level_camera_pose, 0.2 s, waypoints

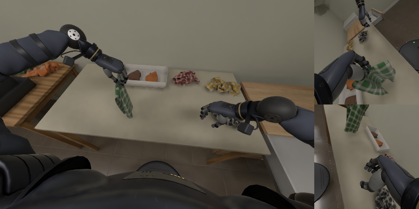R 236 438 214, -6 100 -6, -62 1 79, 40, tips 14 19 124, 21 74 125, 4 75 125, -12 75 122, -28 77 109. L -184 358 377, 0 100 0, -100 0 6, 0, tips 16 -47 122, 23 -60 126, 5 -59 126, -13 -53 122, -28 -55 110. Base. Head 8 55. Camera 1465, 0 82 57, 100 0 0
R559609304494600494438501579040t500500500i500500500m500500500r500500500l500500500 L454589344500600500400500506000t500500500i500500500m500500500r500500500l500500500 B500500500 E500500

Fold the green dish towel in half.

R550611305493599491432502573040 L453589345t504471482i496524489m500512494
